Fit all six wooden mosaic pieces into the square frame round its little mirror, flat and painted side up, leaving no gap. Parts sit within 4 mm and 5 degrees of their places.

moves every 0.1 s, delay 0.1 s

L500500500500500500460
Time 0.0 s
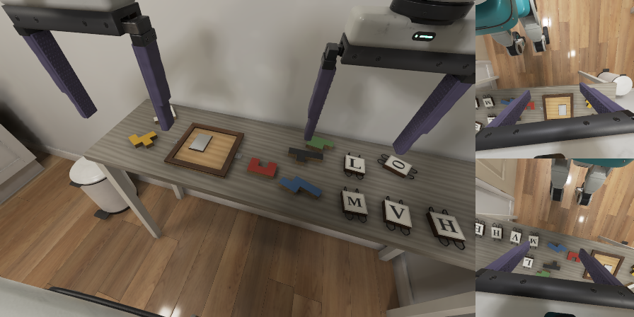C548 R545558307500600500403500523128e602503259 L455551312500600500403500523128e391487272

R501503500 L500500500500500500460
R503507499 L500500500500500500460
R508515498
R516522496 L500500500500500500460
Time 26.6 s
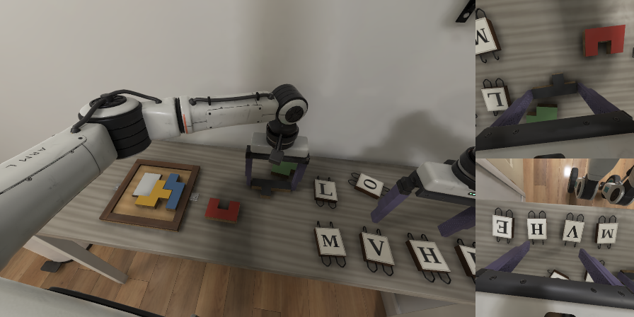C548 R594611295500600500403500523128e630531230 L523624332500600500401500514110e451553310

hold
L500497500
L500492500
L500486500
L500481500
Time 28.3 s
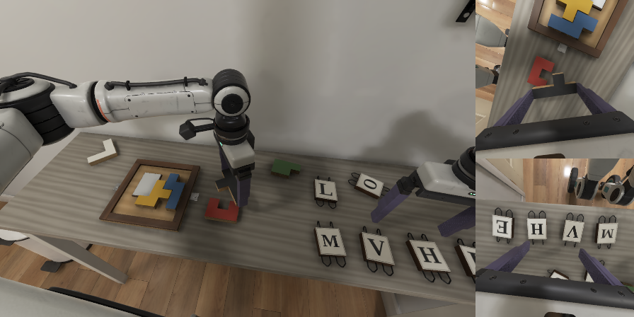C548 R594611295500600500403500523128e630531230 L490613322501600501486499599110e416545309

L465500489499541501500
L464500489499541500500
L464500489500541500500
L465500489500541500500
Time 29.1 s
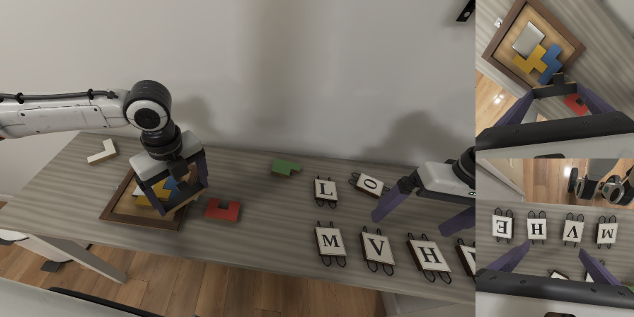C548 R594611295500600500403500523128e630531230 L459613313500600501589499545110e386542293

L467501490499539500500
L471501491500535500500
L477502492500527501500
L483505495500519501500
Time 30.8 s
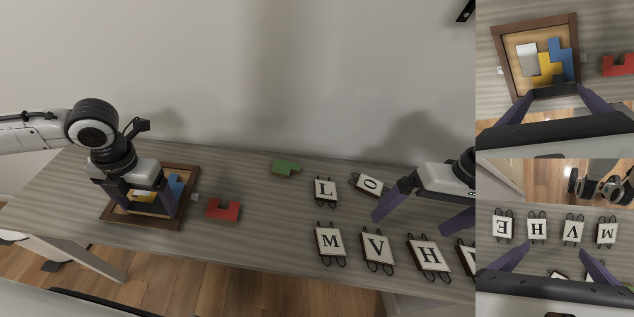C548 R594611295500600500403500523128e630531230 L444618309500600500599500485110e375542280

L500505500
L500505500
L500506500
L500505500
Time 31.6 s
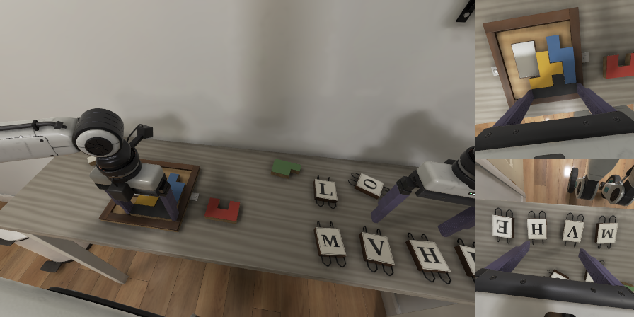C548 R594611295500600500403500523128e630531230 L444622309500600500599500485110e375543280

L500501500500501500510
hold
L500501499500500500500
hold
hold
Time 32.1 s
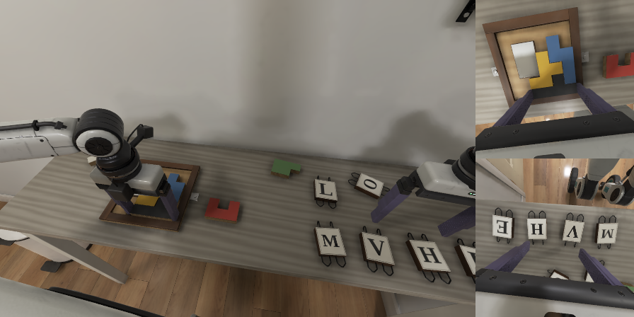C548 R594611295500600500403500523128e630531230 L444622308500600500599500484120e375544280

hold
L499499500
L500495501
L500491501500500500481
L501487500
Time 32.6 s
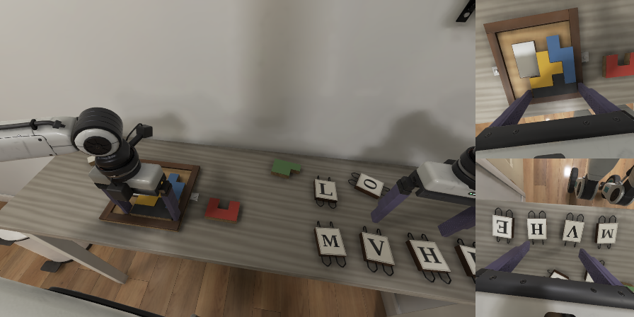C548 R594611295500600500403500523128e630531230 L444620309500600500599500484120e375543280

L504485500
L511487501
L521492502e514496519
L535496503500501500500
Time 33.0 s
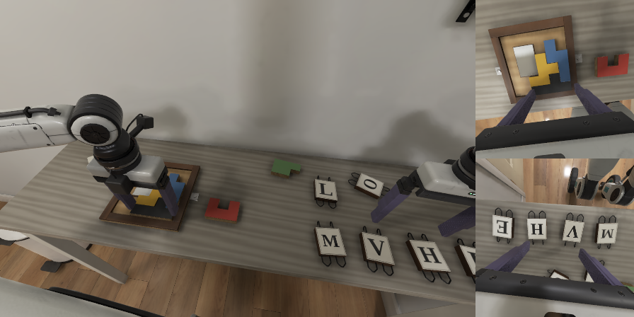C548 R594611295500600500403500523128e630531230 L449615309500600500599500485101e378542284

L547499503
L556500504500501500500
L560500505500501500500
L556501504
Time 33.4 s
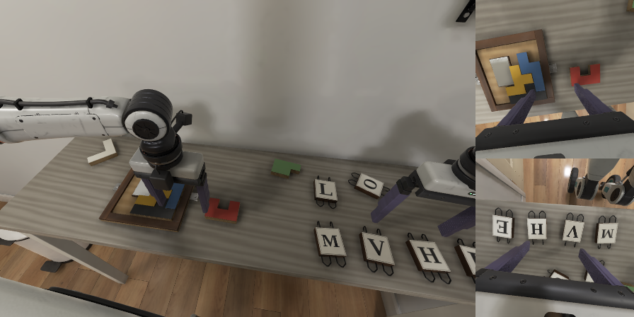C548 R594611295500600500403500523128e630531230 L475615311499600500599500483101e398544301

L548502503
L534505502501501499500
L521508502
L510509501
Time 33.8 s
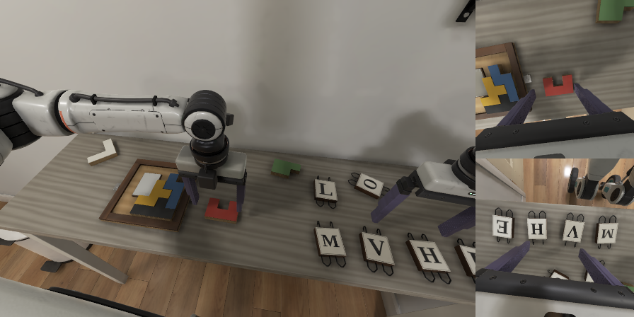C548 R594611295500600500403500523128e630531230 L488617311500600500598500482101e413546308

L503507500
L500504500
hold
hold
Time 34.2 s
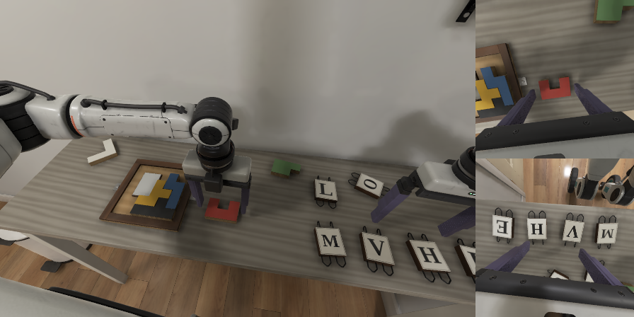C548 R594611295500600500403500523128e630531230 L489619311500600500598500482101e414547308

hold
L501503500e501496501
L501506501e503498501
L501508501e501503500
L501510500
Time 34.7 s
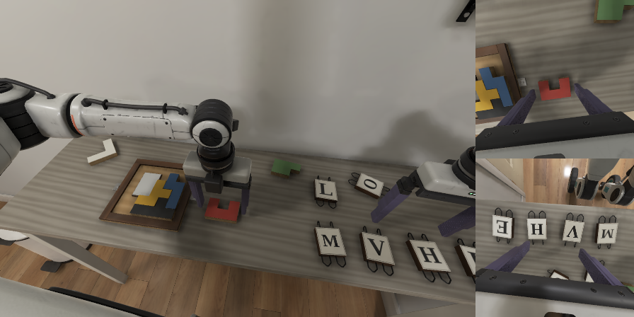C548 R594611295500600500403500523128e630531230 L489621312500600500598500482101e414547308

L500509500
L500507500
hold
hold
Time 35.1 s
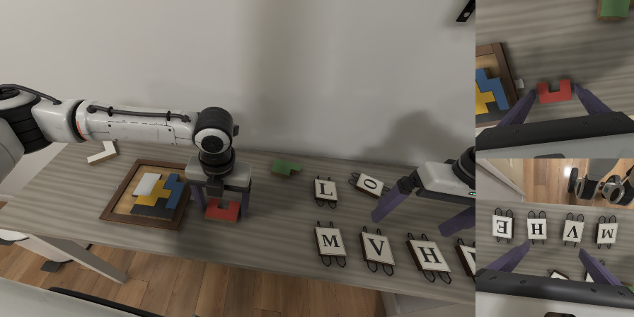C548 R594611295500600500403500523128e630531230 L489624312500600500598500482101e414549308

hold
L500500500500500500469
hold
hold
hold
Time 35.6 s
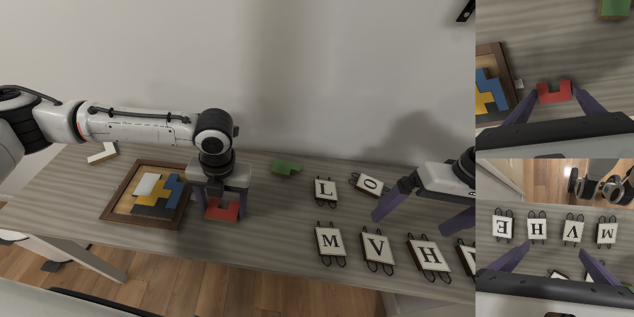C548 R594611295500600500403500523128e630531230 L489624312500600500598500482082e414549308

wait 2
L500497500
L500492500
L500486500
L500481501
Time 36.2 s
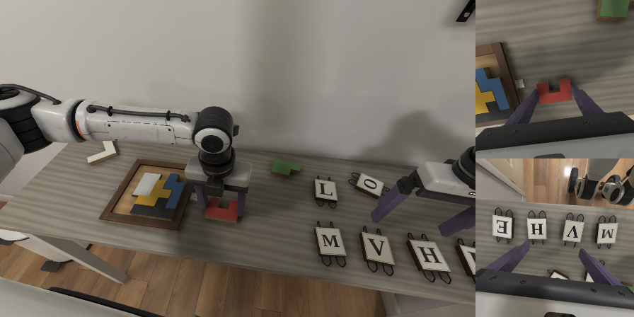C548 R594611295500600500403500523128e630531230 L489621312500600500598500482082e414547308

L498480502499496500500
L496483502499491500500
L493488505500484500500
L490495507500476500500
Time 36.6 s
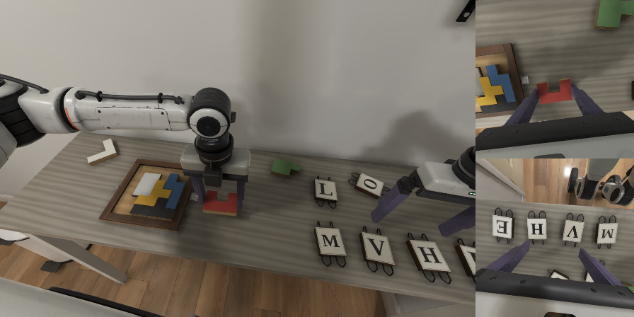C548 R594611295500600500403500523128e630531230 L488614312500600500600499491082e412544308

L487499510500468500500
L485501512500463501500
L484500512500460501500
L484500512500459500500e486497494
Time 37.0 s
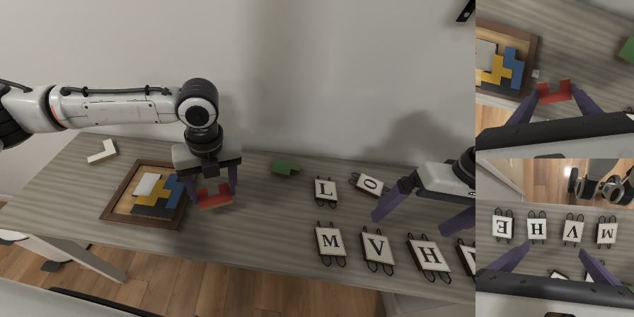C548 R594611295500600500403500523128e630531230 L481613318500600500588500547082e407545306

L483500513500459500500
L483500513500459500500
L483500512500459501500
L483500512500459501500
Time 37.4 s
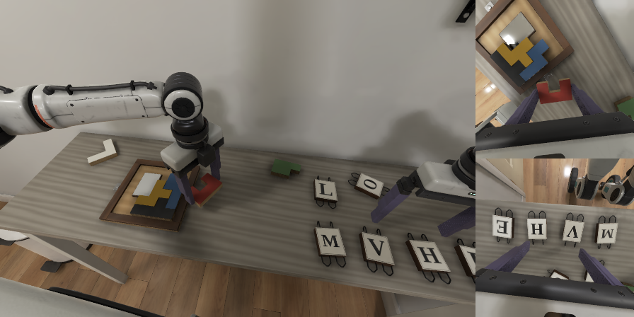C548 R594611295500600500403500523128e630531230 L474613323500600500544500590082e401545303

L484500512500459500500
L484500513500459500500
L484500513500459500500e489496494
L483500512500459500500
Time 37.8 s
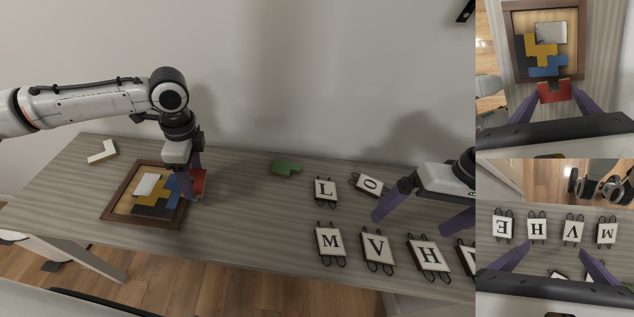C548 R594611295500600500403500523128e630531230 L467613329500600500483500599082e397545300

L483500512500459500500
L483500512500459500500
L484500512500459501500
L484500512500459501500
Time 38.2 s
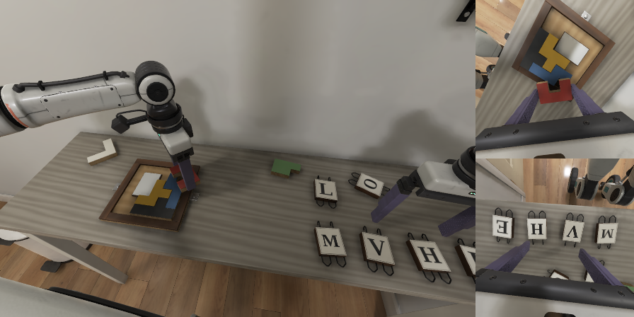C548 R594610295500600500403500523128e630531230 L459613334500600500428500570082e393545298

L485500512500462500500
L486500511500466500500
L489502509500473500500
L492506506501481500500e496499497
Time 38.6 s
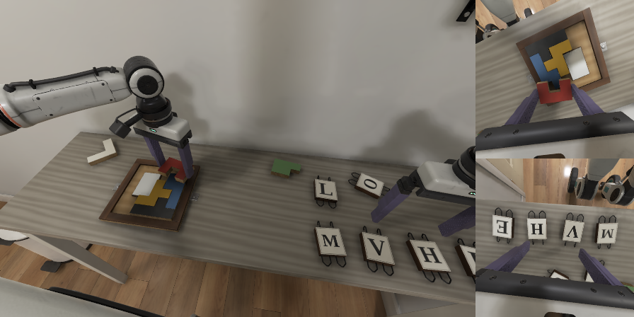C548 R594611295500600500403500523128e630531230 L454614339500600499403500526082e392545297

L496507503501489500500
L498506501500495500500
L499504500
L500502500
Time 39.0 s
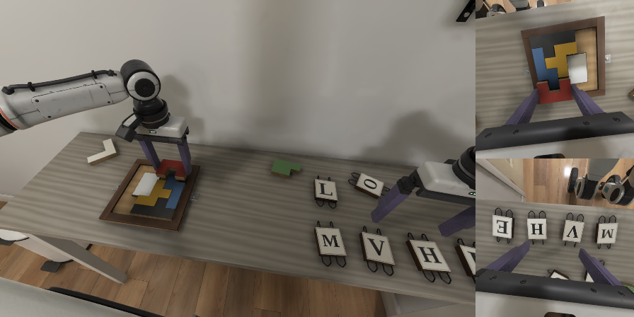C548 R594611295500600500403500523128e630531230 L452616340500600500401500515082e391546296

hold
hold
hold
L500502500
L500504499
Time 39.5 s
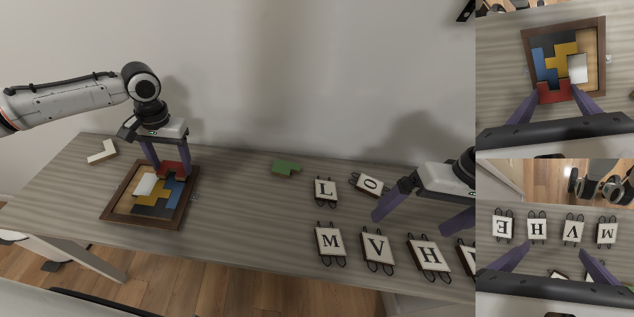C548 R594611295500600500403500523128e630531230 L452617340500600500401500515082e391546296

L500505499
L500505500
L500505500
L500505500
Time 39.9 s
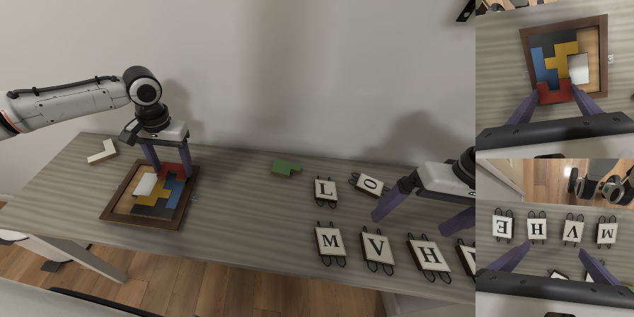C548 R594611295500600500403500523128e630531230 L452619339500600500401500515082e391547296

L500505500
L501506500
L501506500
L500505500
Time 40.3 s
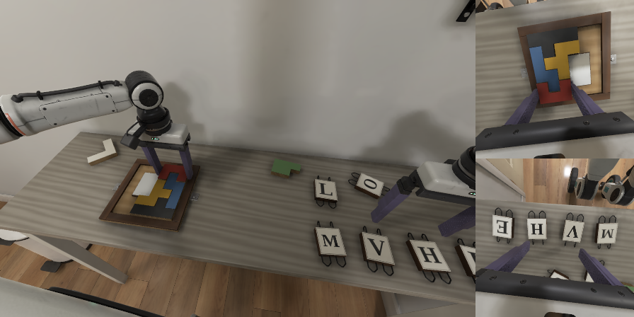C548 R594611295500600500403500523128e630531230 L452621339500600500401500515082e391548296

hold
L500501500
hold
hold
L500501500500500500510
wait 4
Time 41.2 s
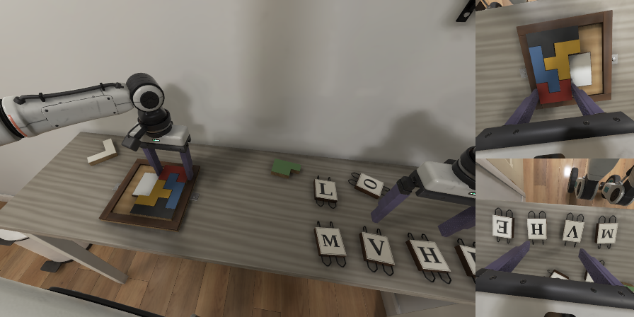C548 R594611295500600500403500523128e630531230 L452622339500600500401500515092e391548296

hold
L500498500
L500494500
L501489500500500500509
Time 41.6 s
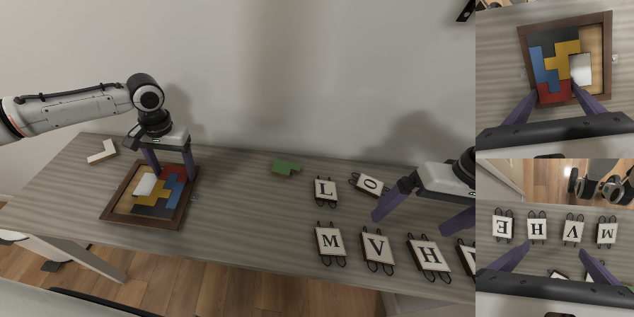C548 R594611295500600500403500523128e630531230 L452621339500600500401500515092e391548296

L502485500
L507485501
L514488502500501500500
L527493504501502500500
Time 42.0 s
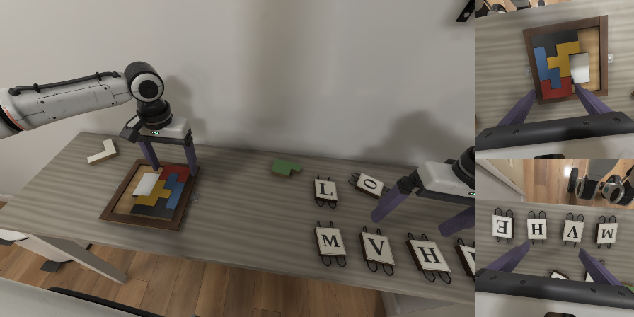C548 R594611295500600500403500523128e630531230 L456615340500600500401500516101e393546298

L540498505503502500500
L551500506504503499500e534499520
L558500508506504499500
L562499509508504498500
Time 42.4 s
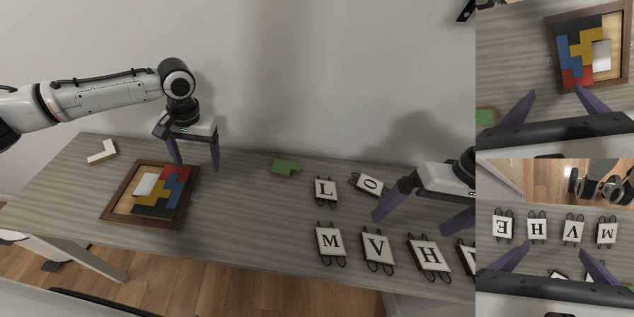C548 R594611295500600500403500523128e630531230 L480615343501600507402500521101e408546306

L564500509508504498500
L564500509508504498500
L565500509507504498500
L564499508506504498500e555497506
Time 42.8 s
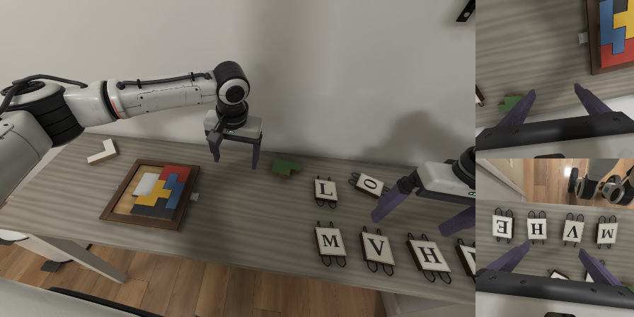C548 R594611295500600500403500523128e630531230 L505615346504599516404499526101e431548312

L563499508504504498500
L558500507503503498500
L551501506501503499500
L539504505501503499500
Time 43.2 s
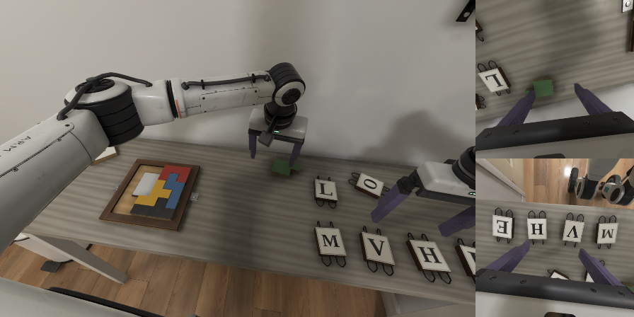C548 R594611295500600500403500523128e630531230 L530615349506598519405500531101e455547310

L527507504501502499500
L514509503
L506508501
L501505500
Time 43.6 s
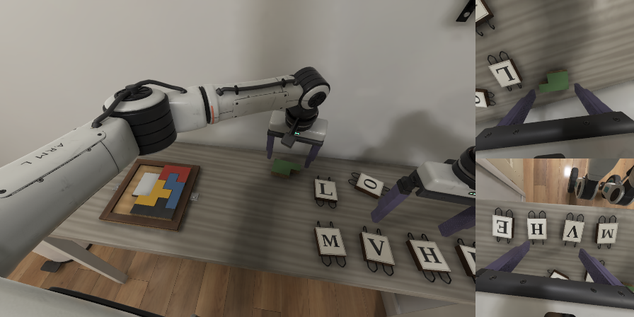C548 R594611295500600500403500523128e630531230 L538618349507598519405500533101e464549308

L500502500
hold
hold
L500503500
L500506500
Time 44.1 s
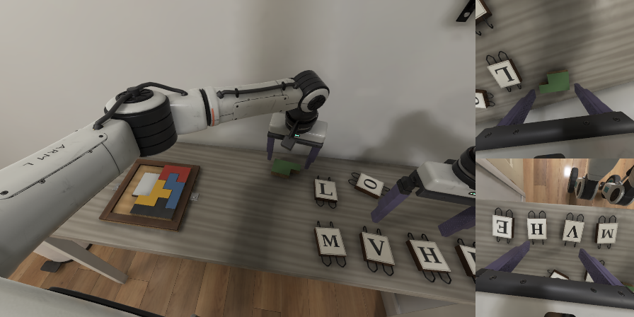C548 R594611295500600500403500523128e630531230 L538619349507598520405500533101e463549308

L500509500500501500500
L500510500
L500510499
L500507500
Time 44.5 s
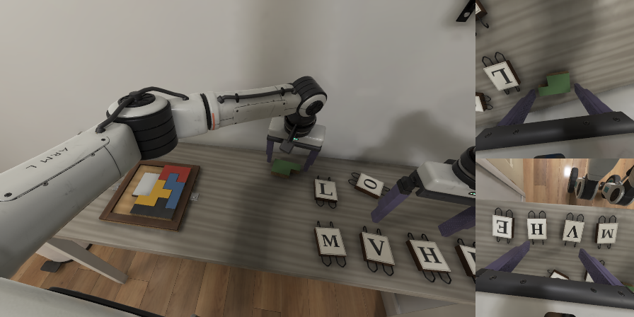C548 R594611295500600500403500523128e630531230 L538623349507598519406500533101e464551307

L500504500
hold
L500500500
hold
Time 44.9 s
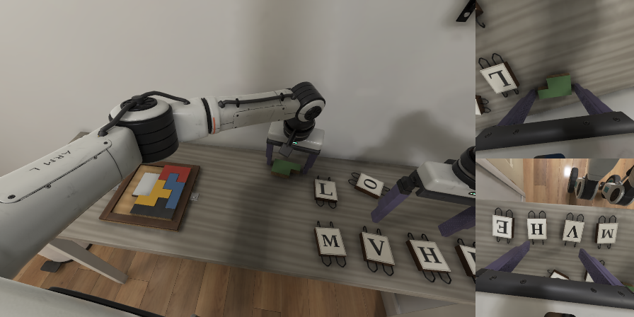C548 R594611295500600500403500523128e630531230 L538624349507598520406500533101e464552307

hold
hold
L500500500500500500469
hold
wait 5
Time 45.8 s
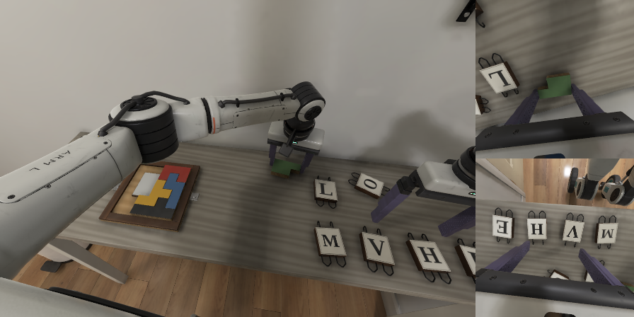C548 R594611295500600500403500523128e630531230 L538624349507598520406500533082e464552307

hold
L500497500
L500492500
L500485500e498490502
L499480500500499500500e498486503
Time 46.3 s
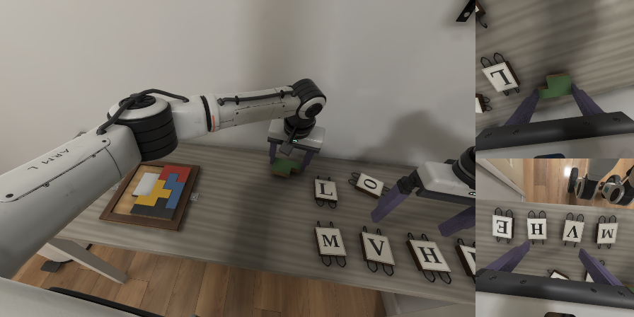C548 R594611295500600500403500523128e630531230 L537620349507598520406500533082e463550308

L494480498500497500500
L485483497500494500500
L473488494499489500500
L459494490499483500500
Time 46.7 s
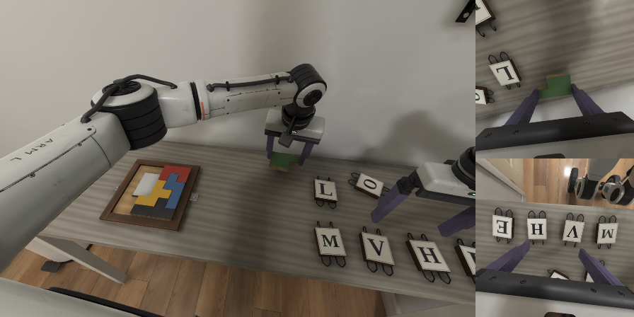C548 R594611295500600500403500523128e630531230 L529613347505598521402501521082e456546310

L448499487499477501500
L439501485499474501500e451502504
L435501484499472501500e447501500
L434501483499471500500e447502496
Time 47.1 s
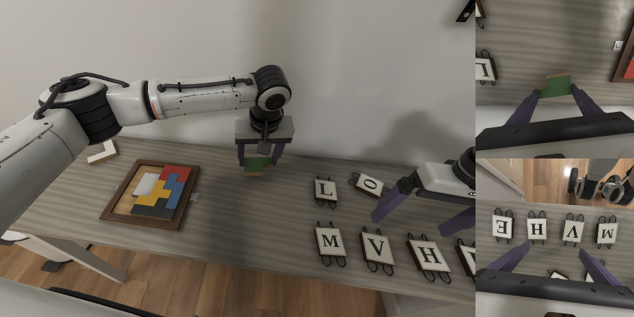C548 R594611295500600500403500523128e630531230 L506613342498598521401501487082e434547312

L434501483499471501500e448502492
L433501483499472501500e449502488
L434501482499472501500e449501484
L434501482498471501500e450501480
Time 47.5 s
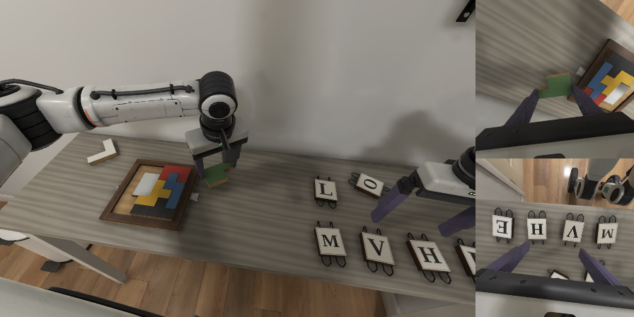C548 R594611295500600500403500523128e630531230 L478613335490598519415501447082e411548307

L434501482498471501500e451499476
L434501482499471501500e452497472
L435500482500471501500e452496467
L435501482499472501500e455495463
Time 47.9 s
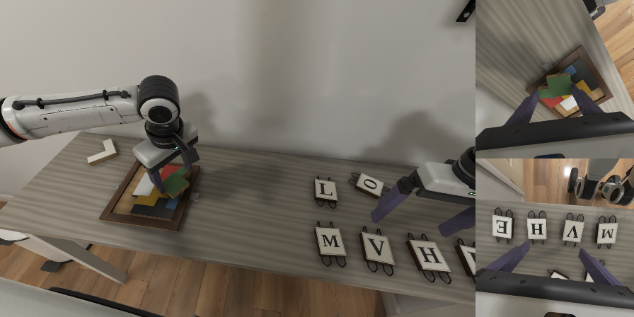C548 R594611295500600500403500523128e630531230 L446613326483598511449501414082e389547295

L439501483499473500500e461492462
L445501485499476500500
L456503487499481501500
L470505491500487501500
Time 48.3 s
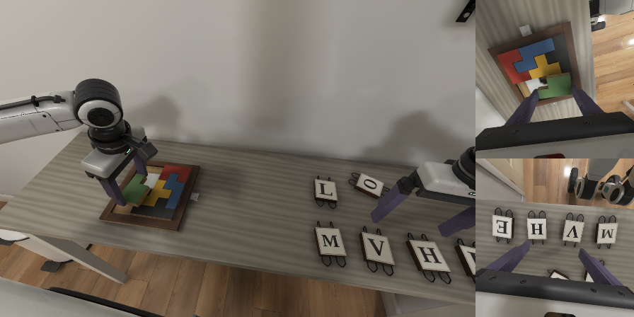C548 R594611295500600500403500523128e630531230 L426614321480598505478500403082e375544279

L483507495500492501500
L492507498
hold
L500501501
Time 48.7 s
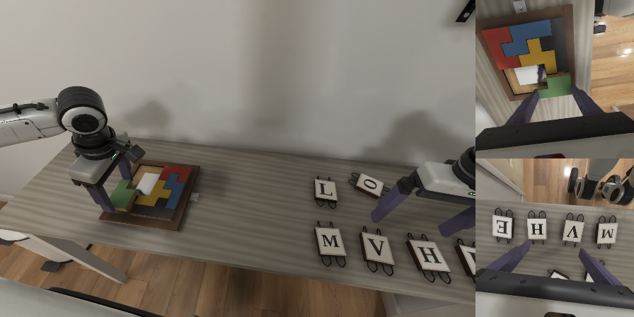C548 R594611295500600500403500523128e630531230 L421616320479598503485500401082e373544276

hold
L500500500
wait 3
L500501500
L500503500
L501505500500499500500
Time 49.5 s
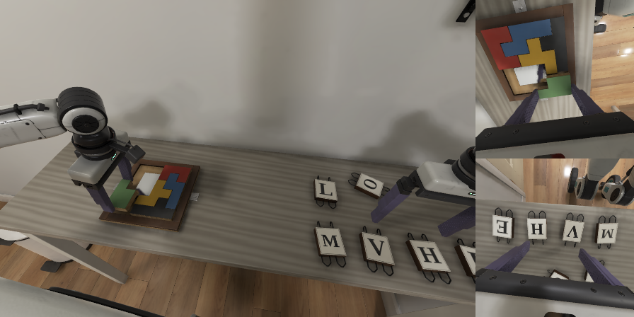C548 R594611295500600500403500523128e630531230 L421617320479598503485500401082e373544276

L501506500
L500506500
L500505500
L500505500
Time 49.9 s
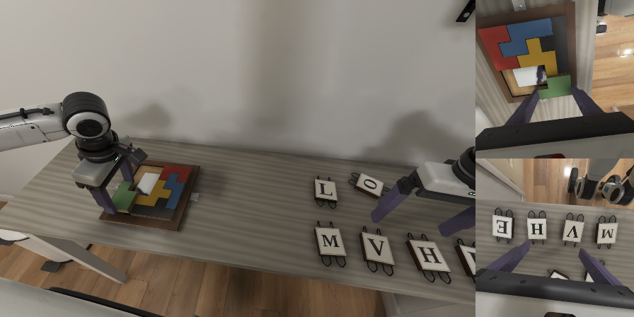C548 R594611295500600500403500523128e630531230 L421619320479598503485500401082e373545276

L500505500
L500505500
L500505499
L500504499
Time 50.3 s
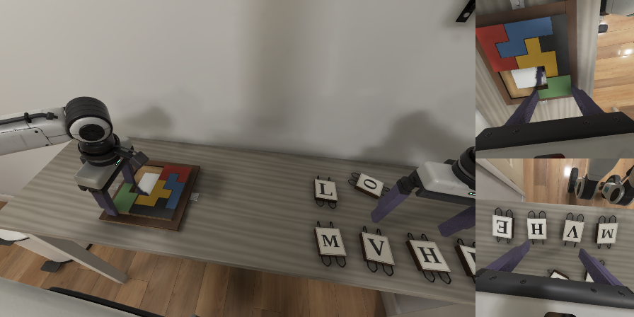C548 R594611295500600500403500523128e630531230 L421622319479598503485500401082e373545276

hold
L500502500
hold
hold
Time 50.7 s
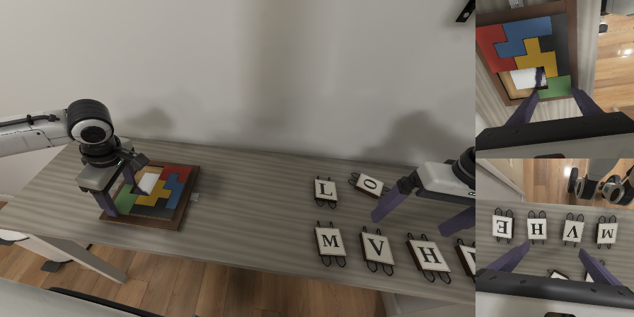C548 R594611295500600500403500523128e630531230 L421622320479598503485499401082e373545276

L500500500
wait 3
L500500500500500500510
hold
hold
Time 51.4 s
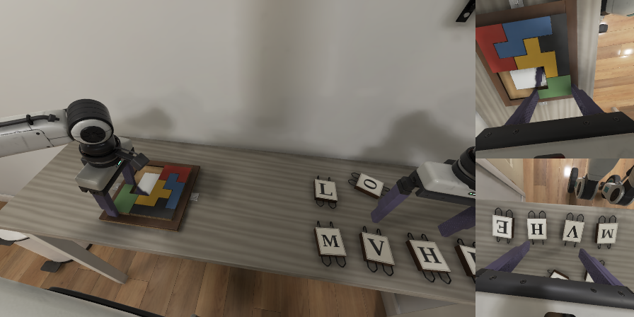C548 R594611295500600500403500523128e630531230 L421622319479598503485500401082e373545276

hold
hold
hold
L500499500
L500496500
